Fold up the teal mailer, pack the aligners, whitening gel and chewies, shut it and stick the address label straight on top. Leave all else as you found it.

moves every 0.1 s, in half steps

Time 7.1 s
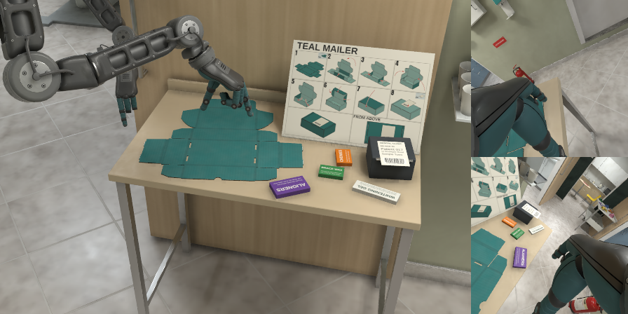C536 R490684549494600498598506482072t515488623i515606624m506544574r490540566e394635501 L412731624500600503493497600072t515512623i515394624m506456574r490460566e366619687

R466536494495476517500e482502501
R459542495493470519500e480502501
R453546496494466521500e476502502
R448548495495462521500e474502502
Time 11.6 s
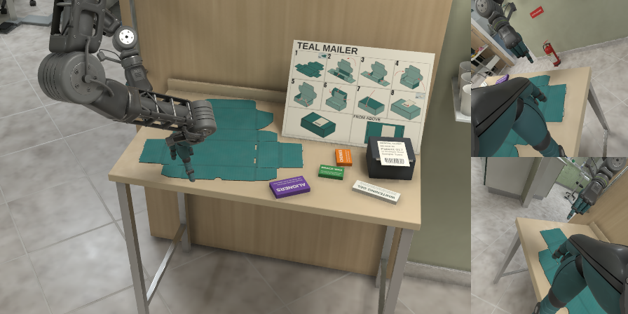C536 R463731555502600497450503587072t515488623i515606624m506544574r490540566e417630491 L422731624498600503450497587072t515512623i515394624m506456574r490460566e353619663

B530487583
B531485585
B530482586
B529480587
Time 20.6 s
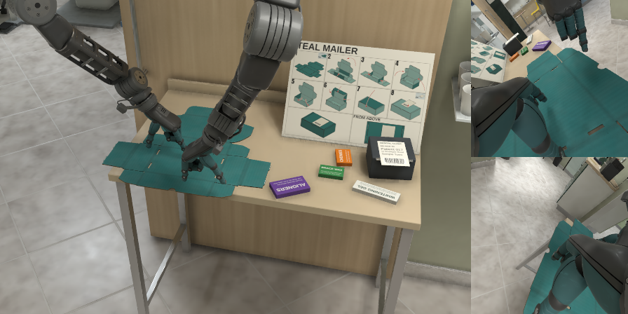C536 R471738548518598503407516534070t515488623i516602625m506544574r490540566e514612501 L445745595497600501403497525072t515512623i515394624m506456574r490460566e374626581

R466492458e477476488
R484496483501502497500e489490496
hold
R499500498
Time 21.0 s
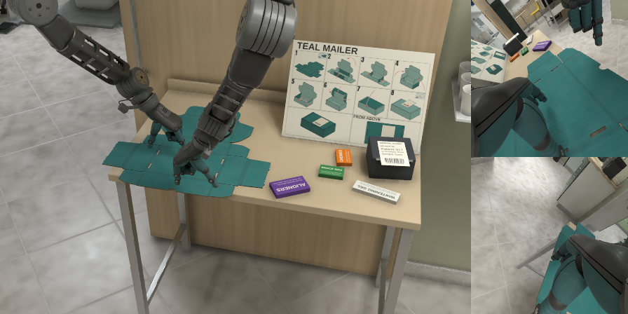C536 R468737544520598503408517535070t515488623i516602625m506544574r490540566e511609499 L446745596497600501403497526072t515512623i515394624m506456574r490460566e375626580

hold
hold
hold
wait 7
R500512500 L500506500
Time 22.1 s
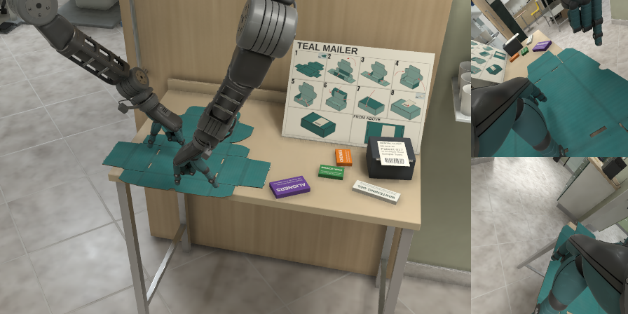C536 R468737544520598503408517535070t515488623i516602625m506544574r490540566e511609499 L446745596497600501403497526072t515512623i515394624m506456574r490460566e374626580

R501528502 L500512500
R502546504 L502518499
R502560504 L501524497
R502558505 L500528500
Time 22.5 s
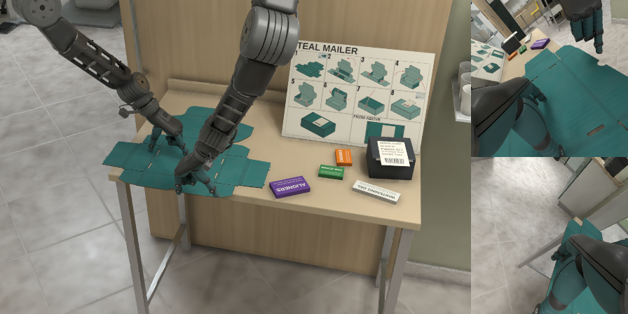C536 R468748545520598503408518535070t515488623i516602625m506544574r490540566e513616504 L446749595497600501403497526072t515512623i515394624m506456574r490460566e376628582

R503546512 L501528502
R506524517 L498524501
R509506520 L498526501
R510488517 L500526500
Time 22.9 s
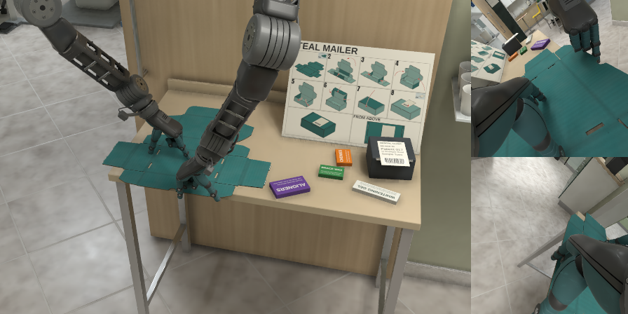C536 R469752548520598503408517535070t515488623i517602625m506544574r490540566e514622510 L446750595499600500403499526073t515513623i514394623m506456574r490460566e376629586

R508478518
R509468520i498505498 L499526503
R511464524i497506497 Lt501498501i502501501
R511460530i497507497
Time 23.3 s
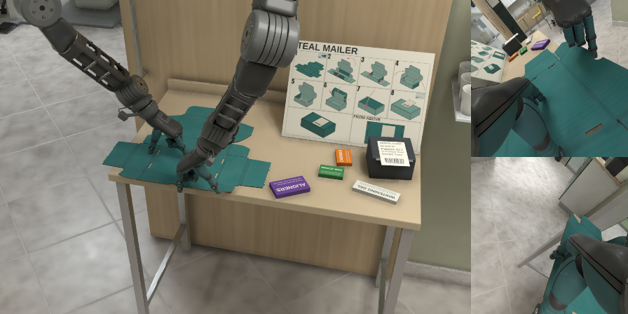C536 R469746550520598503408518534070t515488623i520602625m506544574r490540566e513618506 L446750595500600500403500526074t514514622i514394623m506456574r490460566e376629586

R512458536i496507497 Li503501501
R515460544i495508496e502484486 Lt501497501i503501501
R516464550i494508496
R516472554i493507496 Lt502496501
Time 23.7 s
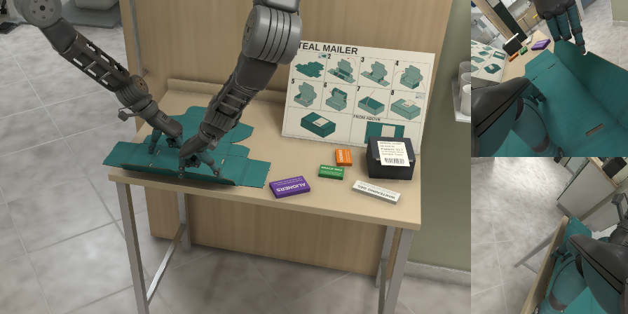C536 R471738556519598503407517533071t515488623i519604625m506544574r490540566e514615503 L446750595500600500403500525074t514514622i514394624m506456574r490460566e376629586

R517480558i492507496 Li504501501
R518490560499504498500i492507496e501516513 Lt502495502
R517498558497504499500i493507496e509526520
R516504554497504497500e503528525 Li503502501
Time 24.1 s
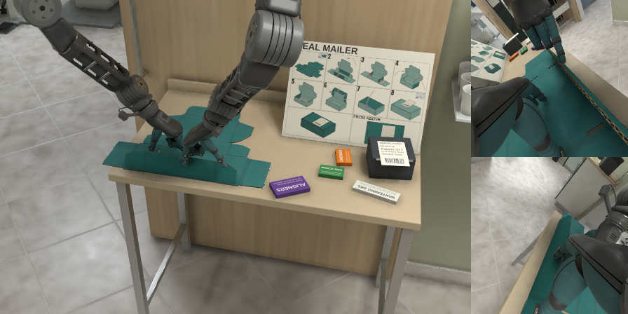C536 R474737566519598501408518534072t515488623i514607623m506544574r490540566e515618505 L446750595500600500403500525074t516514623i515394624m506456574r490460566e376629586

R514508551496504495500e497526528 Lt501495502
R513512543495504494500e491524528
R511514534494504492500i497502498e486522526 Lt500495501
R508512527496502491500i497501499e486518522 Lt500495502
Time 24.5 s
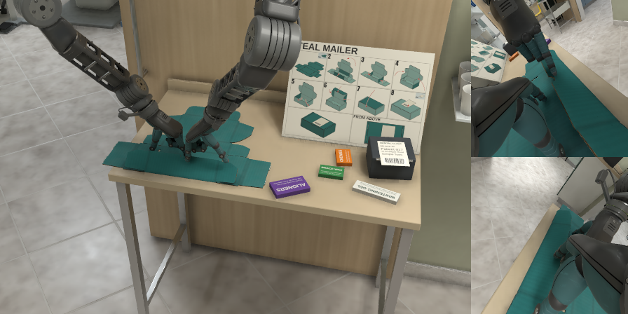C536 R475739572522597496408522533073t515488623i514607623m506544574r490540566e515623511 L446750595500600500403500525073t515513622i515394623m506456574r490460566e376629586

R510514526498502490500i497501499e487516519 L498526501i502503501
R513516523500504489500i497502498e490514518
R511518519e490512516 Lt501494502
Re485508511
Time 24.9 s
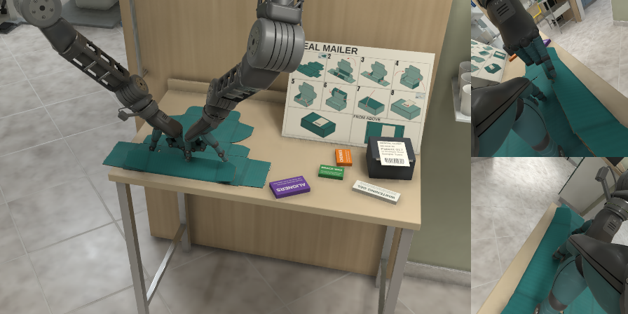C536 R474739574523597496408523532071t515488623i515604624m506544574r490540566e517625513 L446750595500600500403500525074t515513623i515393623m506456574r490460566e376629586

Lt501493502i503504502
hold
hold
Ri496505497
Ri496506497 Lt501492503i503504502
